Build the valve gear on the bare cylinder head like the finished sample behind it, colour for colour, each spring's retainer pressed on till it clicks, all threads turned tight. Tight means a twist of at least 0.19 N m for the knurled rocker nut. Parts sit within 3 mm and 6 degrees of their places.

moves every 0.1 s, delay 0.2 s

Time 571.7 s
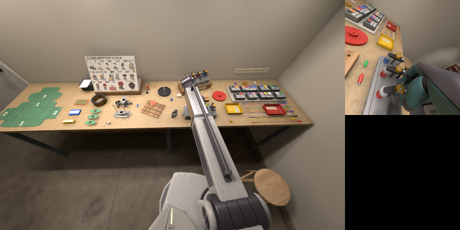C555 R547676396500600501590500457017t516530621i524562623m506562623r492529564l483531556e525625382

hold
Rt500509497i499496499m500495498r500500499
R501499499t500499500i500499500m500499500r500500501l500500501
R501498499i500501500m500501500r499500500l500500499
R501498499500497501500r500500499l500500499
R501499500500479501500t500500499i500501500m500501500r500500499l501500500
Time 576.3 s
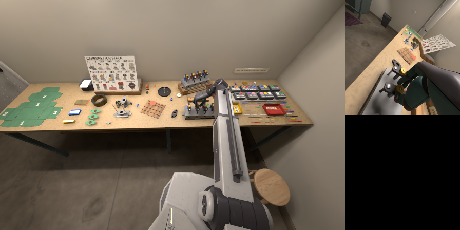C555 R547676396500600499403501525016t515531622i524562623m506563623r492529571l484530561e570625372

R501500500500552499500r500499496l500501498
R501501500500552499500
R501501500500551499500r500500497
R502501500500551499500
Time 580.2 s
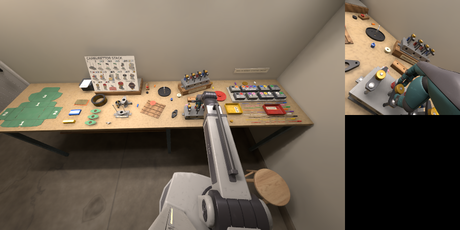C555 R547676396501600499490501599028t515526622i524569623m506569623r492531578l482532569e551624344

R502499501501447502500
R502500501500448501500
R502500501500447501500
R501499501499448501500
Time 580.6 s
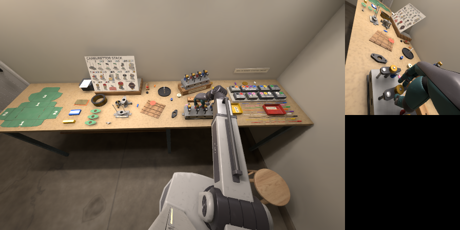C555 R547676396501600500422501563028t515526622i524569623m506569623r492531578l482532570e566625357

R501499501499448501500
R501500501499448501500
R502500501499452501500
R501499501499471501500
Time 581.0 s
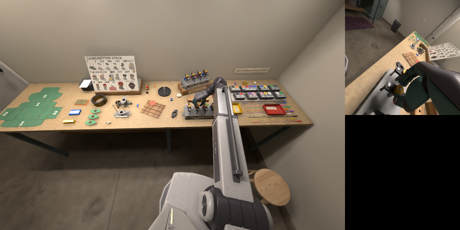C555 R547676396501600501400501499028t515526622i524569623m506569623r492531578l482532570e569625378

R501499501499490500500
hold
hold
R501501500t500502500i500497500m500498500
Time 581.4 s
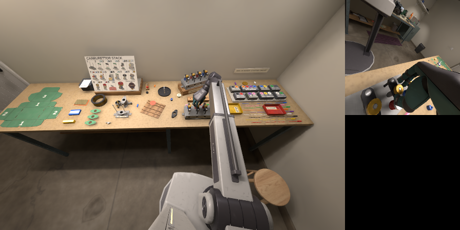C555 R547676396500600500416500446028t515526622i524569623m506569623r492531578l482532570e565625389

Rt500505500i500494500m500495500
R501501499500501500500t500505500i500494500m500495500
R502501499t500505500i500494499m500495500
R501501500500501500500t500499500i500494499m500495500
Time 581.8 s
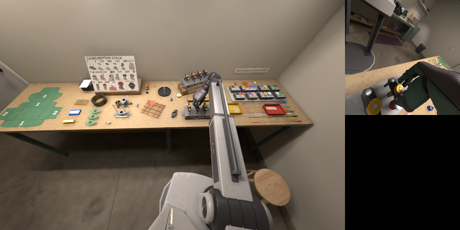C555 R547676396500600500416500446026t515527622i524568623m506568623r492531578l482532570e565625390

R501500500t500502499i500499500m500499499
R501500500500501500500t501510497i499496499m500496498r500500498l501500499
R502500500500504500500t502518494i498493499m500494497r500499496l501499496
R502500500500522500500t502521492i498490497m500491496l502499496
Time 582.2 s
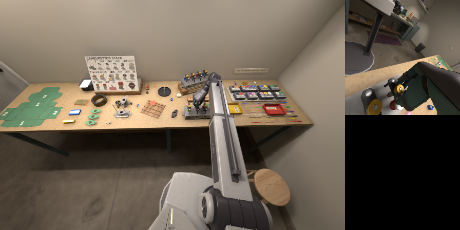C555 R547676396500600500415500447020t515528622i524562623m506563623r492531578l482532570e565626389

R501500500500541500500r500499496l502499496
R501500500500550500500t503519493i498489497m499490496r500499496l502500496
R501499500500551500500r500499496l501499496
R501499500501551500500r500499496l501499496
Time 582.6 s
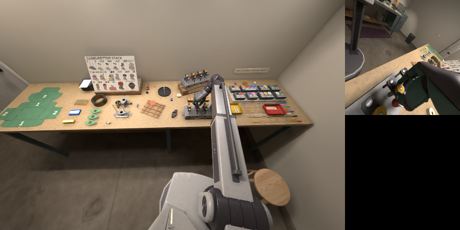C555 R547677396501600500403501477016t514531621i524562623m506563623r492530575l483531566e569626382

R500500500501552500500r500499496l501500496
R501500500500552500500r500499496
R501500500500551500500r500499496
R501500500500552499500r500499496l500500498
